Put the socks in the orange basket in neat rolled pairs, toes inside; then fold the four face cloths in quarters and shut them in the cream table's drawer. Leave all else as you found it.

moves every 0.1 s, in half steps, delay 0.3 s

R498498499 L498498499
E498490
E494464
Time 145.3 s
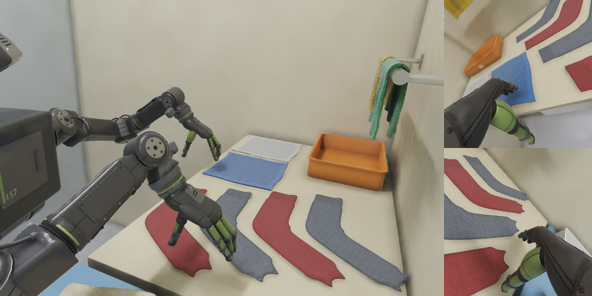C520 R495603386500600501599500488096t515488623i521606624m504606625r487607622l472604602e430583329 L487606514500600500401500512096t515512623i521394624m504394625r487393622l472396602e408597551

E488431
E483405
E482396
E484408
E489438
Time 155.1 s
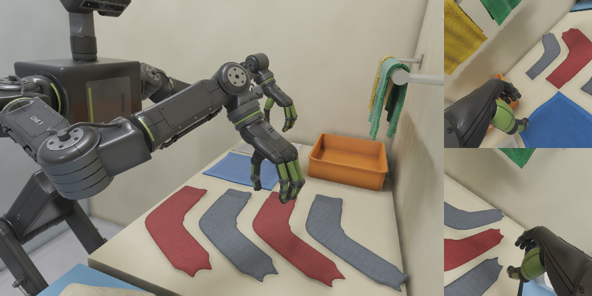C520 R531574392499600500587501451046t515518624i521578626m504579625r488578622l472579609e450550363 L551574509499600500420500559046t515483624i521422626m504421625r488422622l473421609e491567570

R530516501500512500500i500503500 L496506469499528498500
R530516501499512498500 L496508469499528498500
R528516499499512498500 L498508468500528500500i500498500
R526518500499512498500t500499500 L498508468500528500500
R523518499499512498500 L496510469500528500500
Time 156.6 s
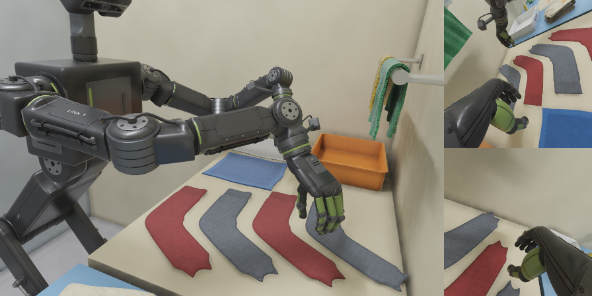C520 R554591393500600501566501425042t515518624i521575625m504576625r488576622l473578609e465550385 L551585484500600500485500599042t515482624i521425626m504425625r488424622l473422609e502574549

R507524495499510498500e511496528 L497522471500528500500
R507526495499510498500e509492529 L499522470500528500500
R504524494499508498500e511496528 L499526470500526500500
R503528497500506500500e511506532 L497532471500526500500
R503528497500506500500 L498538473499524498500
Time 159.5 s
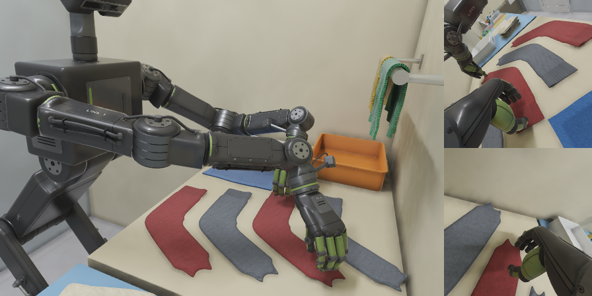C520 R559612393500600500552500415042t515518624i521575625m504576625r488576622l473578609e469555401 L551612467500600500540500592042t515482624i521425626m504425625r488424622l473422609e506580530

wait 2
L497498499
hold
R493496499
R491494499
hold
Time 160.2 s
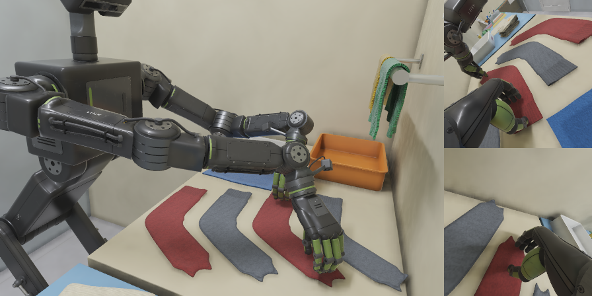C520 R559614394500600500552500415042t515518624i521575625m504576625r488576622l473578609e469556402 L551614467500600500540500592042t515482624i521425626m504425625r488424622l473422609e506581530

hold
hold
hold
R495502498 L497500499
R495504498 L497504499
hold
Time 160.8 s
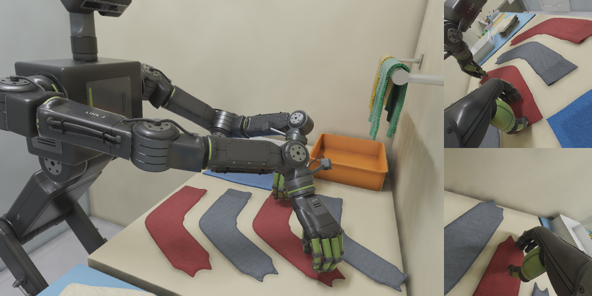C520 R558614394500600500552500415042t515518624i521575625m504576625r488576622l473578609e469556400 L551614467500600500540500592042t515482624i521425626m504425625r488424622l473422609e505581529

R496500500
hold
hold
R496500500 L496500500
R496502500 L496502500
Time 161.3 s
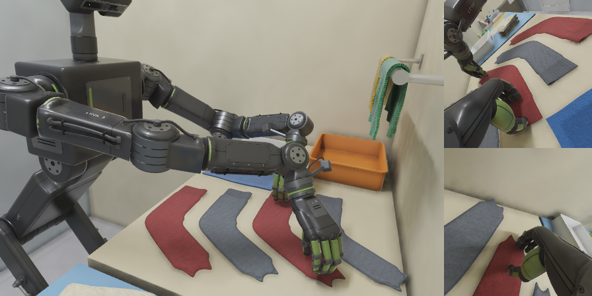C520 R558615394500600500552500415042t515518624i521575625m504576625r488576622l473578609e469556400 L551615467500600500540500592042t515482624i521425626m504425625r488424622l473422609e505581529

L497502499
hold
L497498499
hold
R496498500
R496500500 L498500501
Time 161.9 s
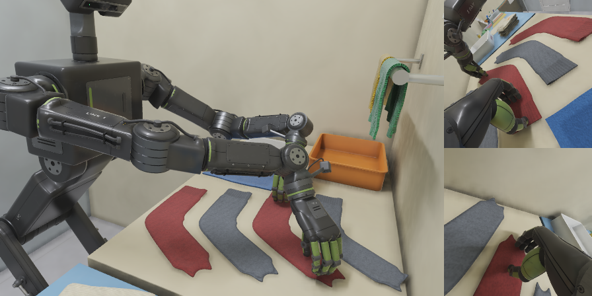C520 R558615394500600500552500415042t515518624i521575625m504576625r488576622l473578609e469557400 L551615467500600500540500592042t515482624i521425626m504425625r488424622l473422609e505581529

hold
R496500500 L497500499
hold
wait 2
R496498500 L497500499
R496500500
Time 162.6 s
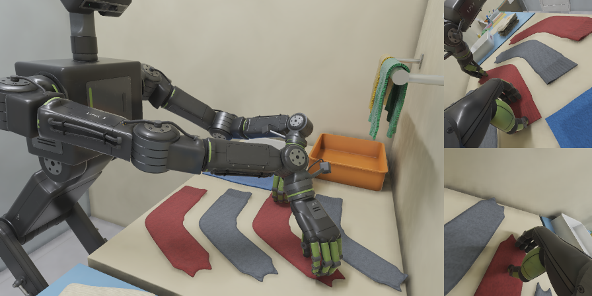C520 R558616394500600500552500415042t515518624i521575625m504576625r488576622l473578609e469557401 L551616467500600500540500592042t515482624i521425626m504425625r488424622l473422609e505581529

hold
hold
R495498498 L496498500
hold
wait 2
R496500500 L498500501
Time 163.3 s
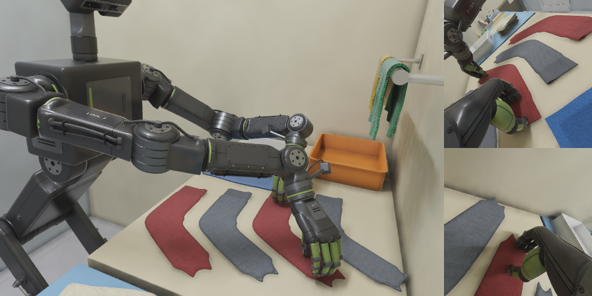C520 R558616394500600500552500415042t515518624i521575625m504576625r488576622l473578609e469557401 L551616467500600500540500592042t515482624i521425626m504425625r488424622l473422609e505582530

hold
R496500500 L497500499
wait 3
R496500500 L497500499
R496502500 L497502499
hold
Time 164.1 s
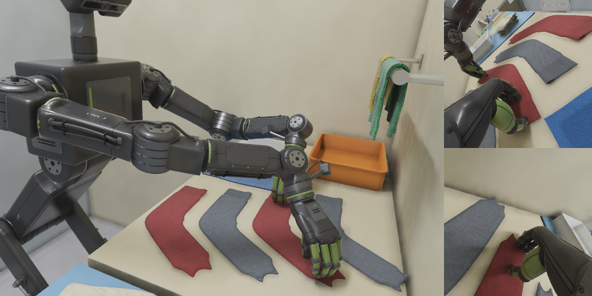C520 R558617394500600500552500415042t515518624i521575625m504576625r488576622l473578609e469557401 L551617467500600500540500592042t515482624i521425625m504425625r488424622l473422609e505582529

Lm500499500
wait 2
Rt500505500i500495500m500495500r500495500l500496500 Lt500495500i500505500m500505500r500505500l500504500
hold
Rt500505500i500495500m500495500r500495500l500496500 Li500505500m500505500r500505500l500504500
Rt500505500i500495500m500495500r500495500l500496500 Lt500496500i500505500m500505500r500505500l500504500
Rm500495500r500495500l500496500 Lt500496500i500505500m500505500r500505500l500505500
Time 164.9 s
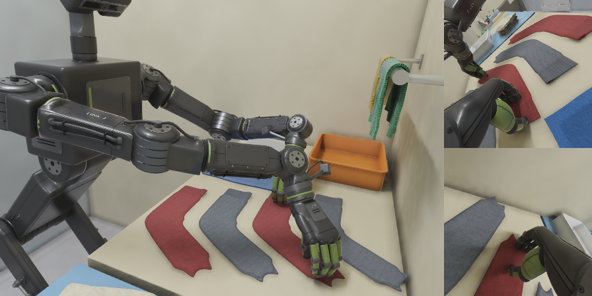C520 R558617394500600500552500415036t515521624i521572625m504572625r488572622l472575609e469557402 L551617467500600500540500592035t515479624i521428625m504428625r488428622l473425609e505582529

Rt500505500i500495500m500495500r500495500l500495500 Lt500496500i500506500m500505500r500505500l500505500
Rt500505500i500495500m500495500r500495500l500495500 Lt500496500i500506500m500505500r500505500l500505500
Rt500506500i500495500m500495500r500495500l500495500 Lt500496500i500506500m500505500r500505500l500505500
Rt500506500i500495500m500495500r500494500l500494500 Lt500495500i500506500m500505500r500505500l500505500
Rt500507500i500495500m500495500r500494500l500494500 Lt500495500i500506500m500505500r500505500l500506500
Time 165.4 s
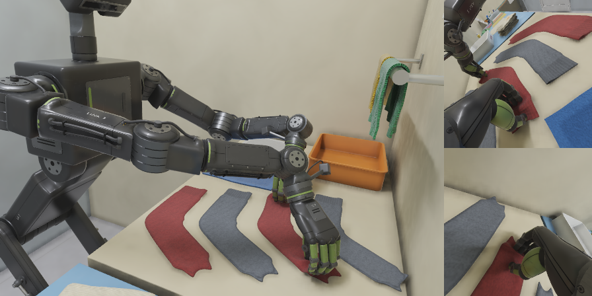C520 R558617394500600500552500415024t515525625i521565625m504564625r488564622l472568609e469557402 L551617467500600500540500592023t515474624i521435626m504435625r488435622l472432609e505582529

Rt500507499i500495500m500495500r500494500l500494500 Lt500495500i500507500m500505500r500505500l500506500
Rt500508499i500495500m500495500r500494500l500494500 Lt500495500i500507499m500505500r500505500l500506500
Rt500507499i500495500m500494500r500494500l500494500 Lt500495500i500508499m500506500r500505500l500506500
Rt500506500i500495500m500494500r500494500l501494500 Lt500495500i500508499m500506500r500506500l500506500
Rt500506500i500494500m500494500r500494500l501494500 Lt500495500i500507499m500506500r500506500l501506500
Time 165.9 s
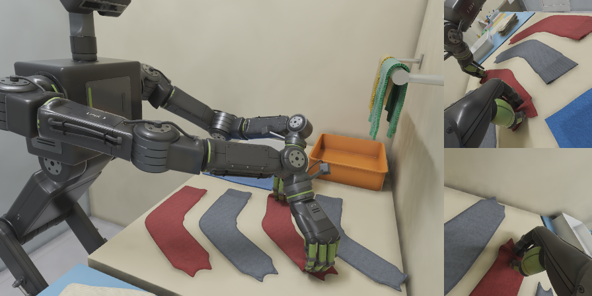C520 R558617394500600500552500415010t515532625i521557626m504557626r488555622l472558610e469557402 L551617467500600500540500592009t515467625i521443626m504443626r488443622l472442610e505582529

Rt500507499i500494499m500494499l500494500 Lt500494500i500507498m500506499r500506500l501506500
Rt500505499m500497500 Lt500493499m500506499
Rt501521493i499490496m500495497 Lt501489497i499508498m500505498
Rt504535484i498483492m501491495 Lt503473489i498516493m501509495
Rt506545475i497477488m501488493 Lt505460478i497524488m502513492
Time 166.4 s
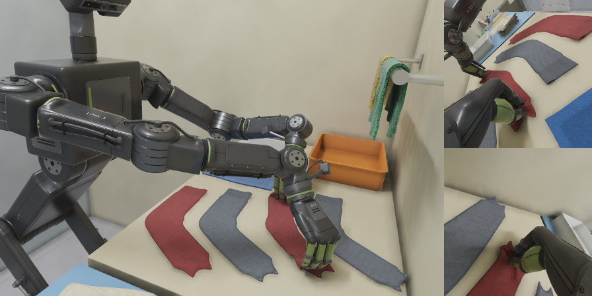C520 R558617394500600500552500415001t515535626i521551626m504549626r487548622l472550610e469557402 L551617467500600500540500592000t515464626i522449626m504448627r487451622l472450610e505582529

Lt507456474i498526486m502514492
L498504501500500500500t508456475
hold
Rt506544475i497476488
Li496526486
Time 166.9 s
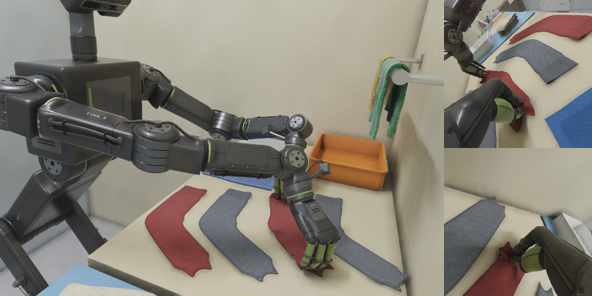C520 R558617394500600500552500415000t515537625i522551626m506549626r487547622l472549610e469557402 L551617467500600500540500592000t514461625i522449626m502450626r487453622l473451610e505582529

Ri497476488m499487493
hold
Ri497475487
Rt506544475m502487493
hold
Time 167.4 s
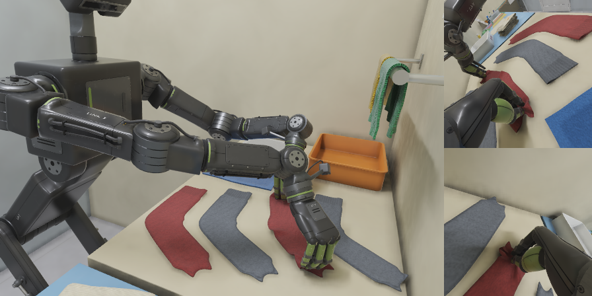C520 R558617394500600500552500415000t515538625i521551626m503549626r488547622l472549610e469557402 L551617467500600500540500592000t513461625i522449626m502450626r487453622l473451610e505582529

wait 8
R496496500 L497496499
R493488503 L495488498
R490474508 L491474493
R486460512m502486492 L487460490
R480452515 L485452489
R478450515 L483450490
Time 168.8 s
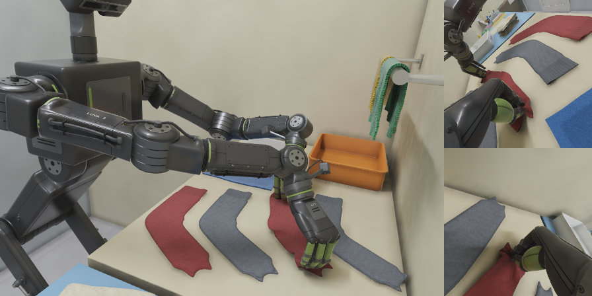C520 R558616395500600500552500415000t515540624i522551626m503549626r488547622l472549610e468556399 L551616466500600500540500591000t513461625i522449626m502450626r487453622l473451610e505581529

R476452514 L480450489
R474454511e496470474 L477454490
R469456508 L474456493
R466456507501500502500 L470456495
R464458506 L466456497
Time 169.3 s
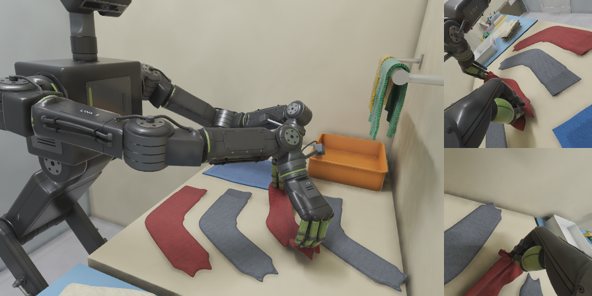C520 R553604399501600500552499415000t515540624i522551626m504549626r488547622l472549610e467550390 L547604463500600500540500592000t513461625i522449626m502450626r487453622l473451610e507579529

R461460505 L462458498
R458462504 L459462500
R458462502 L455464501
R459464500 L456466503e502488521
R460470497 L458470504e502482527
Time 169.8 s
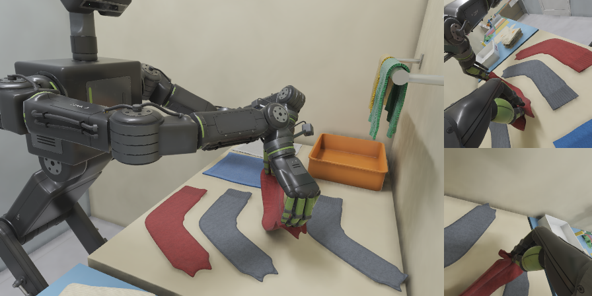C520 R544593401500600500552500415000t515540624i522551626m504549626r488547622l472549610e463545381 L539593462500600500540500592000t513461625i522449626m502450626r487453622l473451610e507578532

R469478498 L467478505e501486519
R480486498 L479488502e500494506
R488494498 L489494500
R495498498
hold
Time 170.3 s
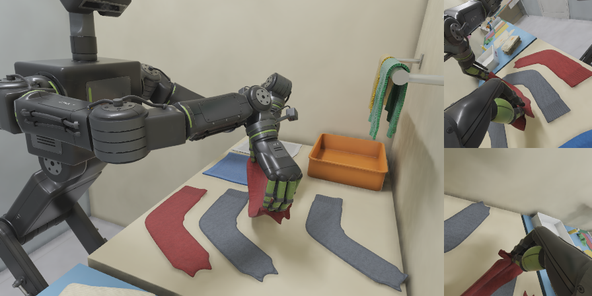C520 R535585400500600500552499415000t515540624i522551626m504549626r488547622l472549610e459542375 L529585463500600500540500592000t513461625i522449626m502450626r487453622l473451610e506575537

L497498499
hold
hold
hold
R499498498
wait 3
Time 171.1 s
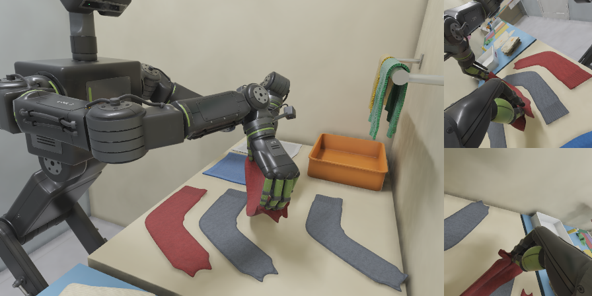C520 R534585400500600500552500415000t515540624i522551626m504549626r488547622l472549610e459542375 L529585463500600500540500592000t513461625i522449626m502450626r487453622l473451610e506575537

B498497500
B492488500
R495498498 L495496498502500499500 B483476501
B475464501
B470456501
B467452500
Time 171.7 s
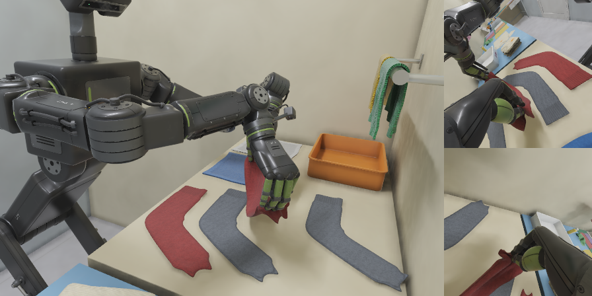C520 R532586399499600499552500415000t515540624i522551626m504549626r488547622l472549610e454542371 L527586462499600499540501592000t513461625i522449626m502450626r487453622l473451610e501575534

B467453500
L503502503 B471458501
B477466501
B485477501
B493490500
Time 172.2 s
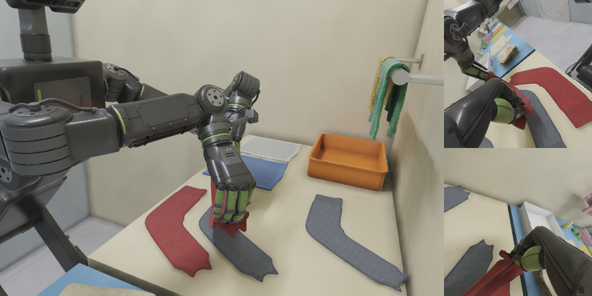C520 R508585384500600500552500415000t515540624i522551626m504549626r488547622l472549610e434542359 L502585448500600500540499592000t513461625i522449626m502450626r487453622l473451610e481575521

hold
hold
hold
hold
hold
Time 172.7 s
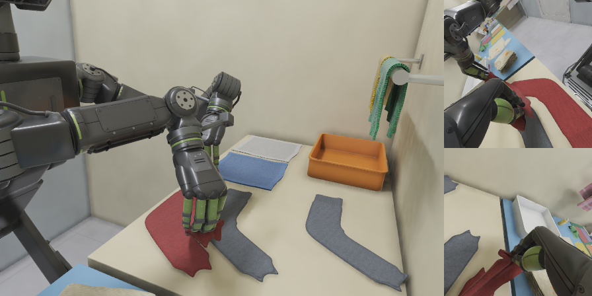C520 R499586378500600500552500415000t515540624i522551626m504549626r488547622l472549610e424542353 L493585442500600500540500592000t513461625i522449626m502450626r487453622l473451610e470575515

hold
hold
hold
hold
hold
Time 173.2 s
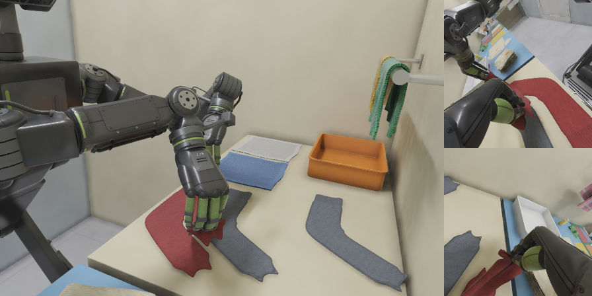C520 R498585378500600500552500415000t515540624i522551626m504549626r488547622l472549610e424542353 L492585442500600500540500592000t513461625i522449626m502450626r487453622l473451610e470575515

R490498502 L490496502
R485498506 L485498506
R476498514 L476498516
R468498522e495492493 L468498523
R458496530e496472495 L458498530
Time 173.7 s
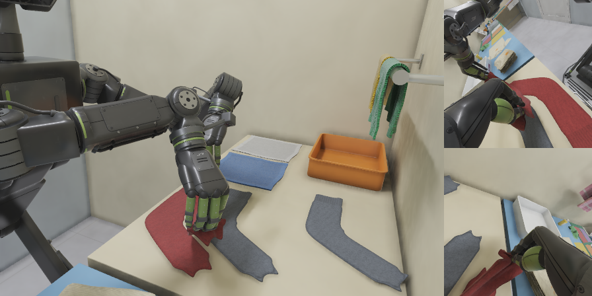C520 R498585379500600500552500415000t515540624i522551626m504549626r488547622l472549610e423542352 L492585442500600500540500592000t513461625i522449626m502450626r487453622l473451610e470575516

R451496535e493460494 L451498533
R448498536e496456500 L448498536
R449498534e497458503 L450498535
R454498531e495458504 L453500532
R458498530e499466509 L456498531
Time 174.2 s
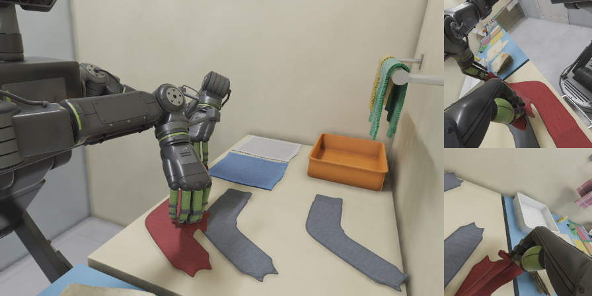C520 R488585387500600500553499415000t515540624i522551626m504549626r488547622l472549610e422534351 L482585449500600500540500592000t513461625i522449626m502450626r487453622l473451610e465577526

R460498529e500468511 L462498528
R461498526e503480512 L463498526
R467498524e503494507 L467500524
R470502523501502502500e505502507 L468504523
R471518520e507508508 L471516520
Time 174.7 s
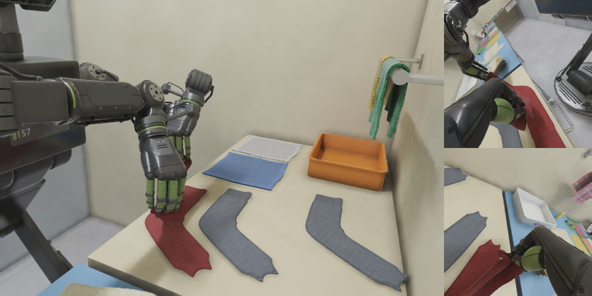C520 R477585395500600499552499415000t515540624i522551626m504549626r488547622l472549610e421526353 L471585458500600500540500592000t513461625i522449626m502450626r487453622l473451610e458577537

R477534518 L477532518
R496538512 L496538512
R516536509 L516536507500502500500
R534532504 L534530504
R541530501 L543530500
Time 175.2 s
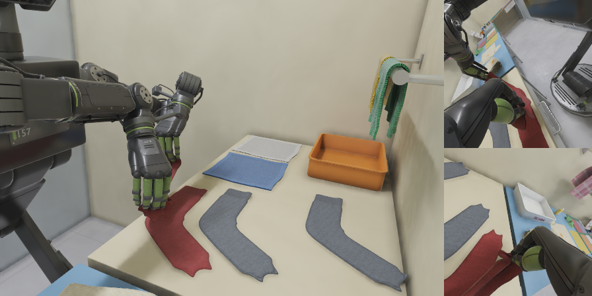C520 R470590401500600500552500414000t515540624i522551626m504549626r488547622l472549610e423528355 L464590464500600500540500592000t513461625i522449626m502450626r487453622l473451610e451577545

R539532500 L539532501
R530534501 L530534501
R522532500 L522530500
R515526500 L513526501
R508518499 L506518500
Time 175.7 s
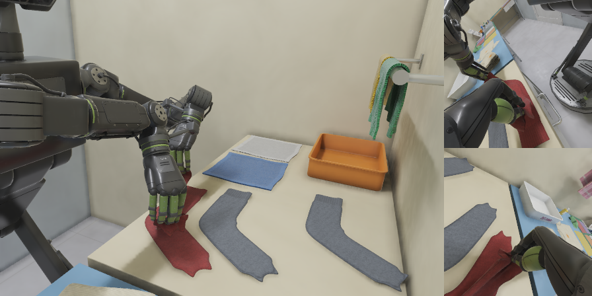C520 R480600402499600500552500414000t515540624i522551626m504549626r488547622l472549610e427534360 L474600465500600500541500591000t513461625i522449626m502450626r487453622l473451610e451580544

R502510499 L504510499
R499504498
hold
hold
hold
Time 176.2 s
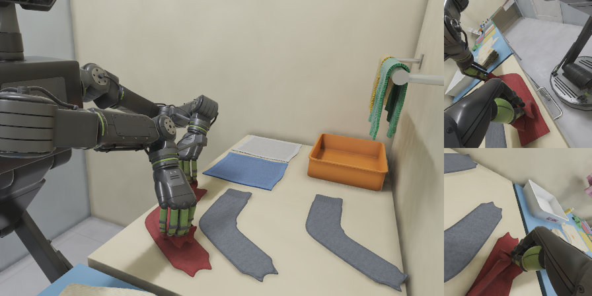C520 R483606402499600500552500414000t515540624i522551626m504549626r488547622l472549610e428537361 L477606465500600500541500591000t513461625i522449626m502450626r487453622l473451610e450581543

L497500499
R500504500499500498500 L500506500
R500512500 L500512500
R500520500 L502518499
R500524500 L501524497
R502528499 L502526499
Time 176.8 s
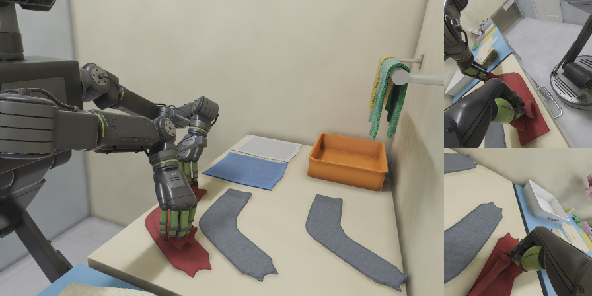C520 R483607402500600500552500414000t515540624i522551626m504549626r488547622l472549610e428538362 L477607465500600500541500591000t513461625i522449626m502450626r487453622l473451610e450582543

R502526499 L502526499
R501522497 L502522499
R499516498 L501516497
R499508498 L499508498
hold
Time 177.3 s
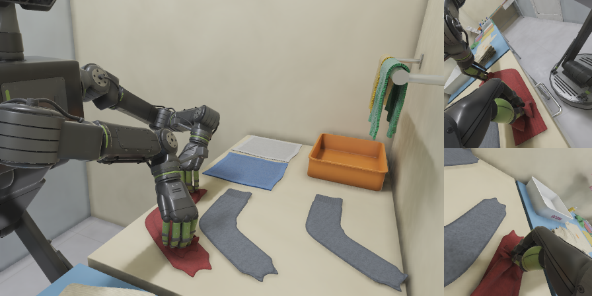C520 R484614402500600500552500414000t515540624i522551626m504549626r488547622l472549610e429542363 L478614465500600500541500591000t513461625i522449626m502450626r487453622l473451610e448584543

hold
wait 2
R499498496t505535481i497480490m501491494r499503500l499504500 L501498502t506464481i497520490m503509495r500497500l499496500
R500498496t502511494i499500499m500508499r499515502l497514502 L501498504t503489494i499500498m501494498r499485502l496486502
R501498493t501484500i499519501m500520501r499524501l499523501 L500498506t502517500i499479500m501477500r499475502l498476501
R501500493t500473501i499525500m500522500r500523500l501523500 L500498506t501526501i499475500m501475501r500475500l501477500
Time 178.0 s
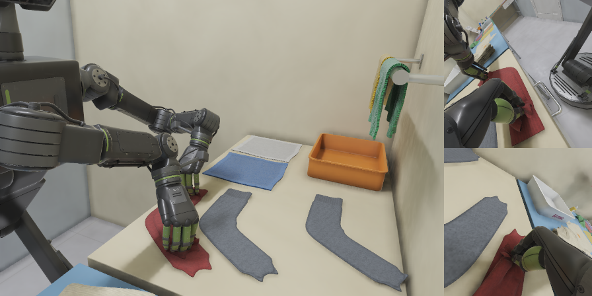C520 R484615402500600500552500414000t515540624i522551626m504549626r487547622l472549610e429543363 L479616465500600500541500591000t513461625i522449626m502450626r487453622l473451610e448584543

R501498493t500471501i499524498m500516499r501513499 L500498506t501528501i499475499m501481500r501486498
R501498493t500486500i500512499m500513499r501509498l502508499 L500500506t500513500i499483498m501491499r501492498l502492498
R501498493t500495499l501506499 L500500504t500503499i500489498m500495499l501495499
R501498493t501500500m500504500l501504499 L500498504t500499500i500494499m500498500
R501498493t500501500i500499500 L500498506i500498500
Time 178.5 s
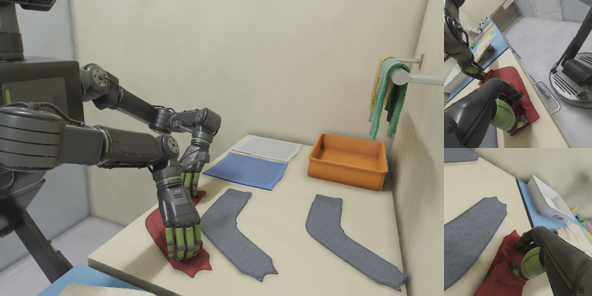C520 R485616401500600500552500414045t515516624i521577625m504573625r487574623l471576610e429543363 L480616467500600500541500591047t515485625i521422625m504424625r487424622l472424610e447584544

R501498493m500499500 L500498506i500505501m500501500
R501498493 L500498504i500507501
R501498493 L500498504
R501498493 L502498506i501504501
R501498493 L502498506
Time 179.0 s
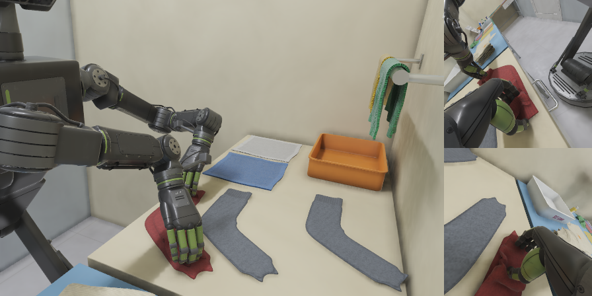C520 R486616399500600500552500414049t515515624i521579626m504579625r487579621l473581609e429543362 L480616469500600500541500591052t515485624i520416624m504421625r488421622l473420610e447583545

R501498493 L500498506
R500498494 L500498506
R499498496 Li500501500
hold
hold
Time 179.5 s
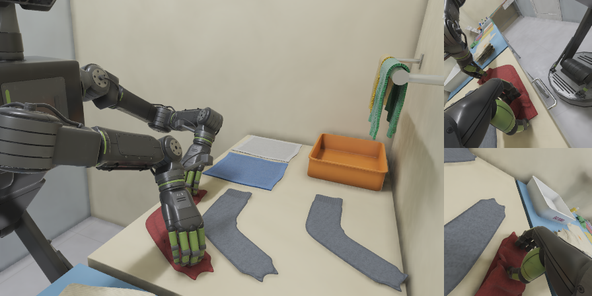C520 R487616397500600500552500414048t515515624i521578626m504578625r487579621l473581609e428543361 L481616471500600500541500591048t515485624i521422626m504421625r488421622l473420610e446582546

Li499500500
R497498499
R497492499 L497496499i500499500
R497484499 L497492499
R497470499 L498488501
R497458499500498500500 L498482501
R497452497500492500500 L498476501
